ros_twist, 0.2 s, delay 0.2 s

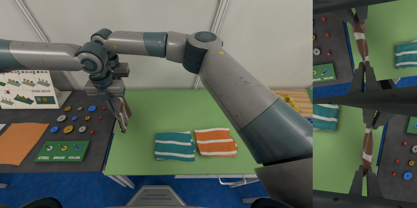R 586 189 1044, 1 -1 -100, -1 100 -1, 10. L 462 188 1044, 1 0 -100, 1 -100 0, 5. Base. Head 0 48. Camera 135 3 1465, 67 0 -75, 0 -100 0

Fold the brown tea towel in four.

right_twist: {linear: {x: 0.002, y: -0.005, z: 0.000}, angular: {x: 0.00, y: 0.00, z: 0.00}}
right_gripper: {position: 0.006}
left_twist: {linear: {x: 0.002, y: -0.005, z: 0.000}, angular: {x: 0.00, y: 0.00, z: 0.00}}
left_gripper: {position: 0.000}
cmd_vel: {linear: {x: 0.000, y: 0.000}, angular: {z: 0.00}}
head: {pan: 0.00, tilt: 0.00}
